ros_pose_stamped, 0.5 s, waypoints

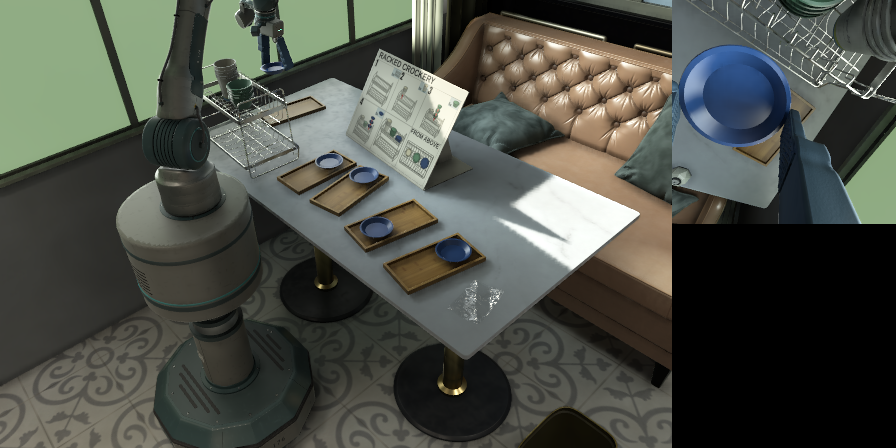R 527 365 994, -6 10 -99, -22 97 11, 86. Base. Camera -389 -1217 1717, 46 64 -62, 78 -63 -7
pose: {position: {x: 0.5265, y: 0.3646, z: 0.9941}, orientation: {x: 0.114, y: -0.992, z: -0.053, w: 0.026}}
gripper: {position: 0.0859}
base: {forward: 0.0000, left: 0.0000, turn_left: 0.000}

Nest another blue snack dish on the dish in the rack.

pose: {position: {x: 0.4373, y: 0.2855, z: 1.0207}, orientation: {x: 0.070, y: -0.995, z: -0.070, w: 0.014}}
gripper: {position: 0.0802}
